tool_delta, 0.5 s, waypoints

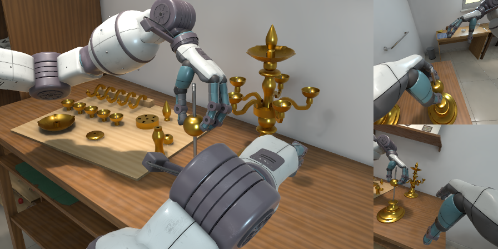R 96 387 566, 3 86 51, 65 -41 64, 119, tips 21 -14 152, 30 130 154, 6 130 155. L 9 408 896, -19 93 -32, -85 0 52, 41, tips 20 -27 153, 33 -88 155, 9 -88 154. Base. Camera 664, -1 42 91, 100 3 0

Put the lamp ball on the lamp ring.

R501499499500500500500t500500500 L463501593500500500485t503475494i499513497m500510497 B500500500
